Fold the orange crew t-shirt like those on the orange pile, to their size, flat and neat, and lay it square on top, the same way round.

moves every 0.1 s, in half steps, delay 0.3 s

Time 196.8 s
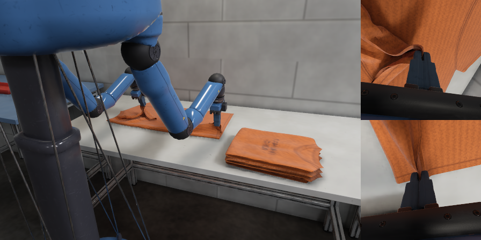C523 R542633545503600508538491592004e497602479 L441630619514592535535462585003e396597531

R506510510491500505500 L504516520493500504500
R506514510490500503500 L505520519493500504500
R505516512490500503500 L505522519491500502500
R505516512491500505500 L506522516491500502500
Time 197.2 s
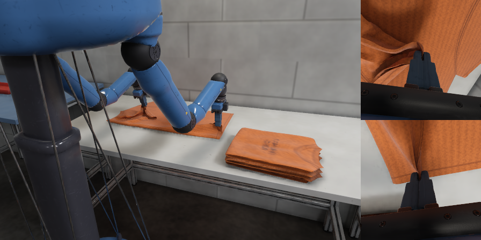C523 R544636548500600500538500593004e500598485 L442633624512595530536468588003e399591537

R504516507493500504500 L504522515494500502500
R503512503494500502500 L503520510497500503500
R503508503494500502500 L501514507497500503500
R501504502 L501506504
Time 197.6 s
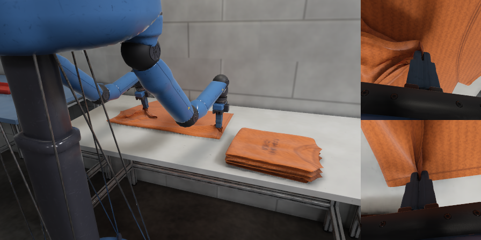C523 R545640550497600493538508592004e503594489 L443638628510597524537474589003e401585543

hold
hold
hold
hold
